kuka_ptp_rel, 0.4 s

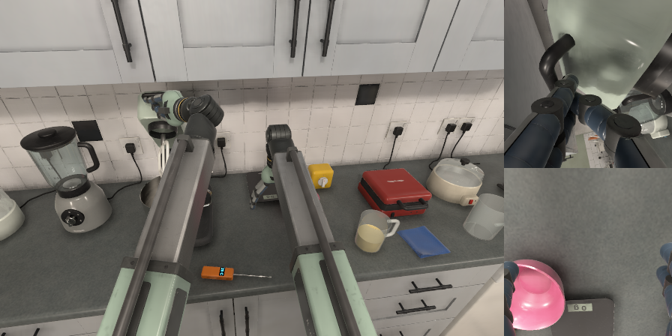R joints 0 103 228 0 -103 -90, 682 -170 167, 0 0 -100, 0 100 0, 126, tips 0 -75 146, 12 74 147, -12 74 147. L joints -15 113 213 -64 -65 47, 792 173 471, 74 64 -19, -26 1 -97, 0, tips 0 -15 142, 12 -17 157, -12 -18 157. Torso joints 673. Camera 48 -12 747, 82 -11 -57, -13 -99 0

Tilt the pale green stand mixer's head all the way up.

L: PTP_REL {A1 -1.63, A2 0.26, A3 -15.9, A4 -0.84, A5 -1.46, A6 0.46}
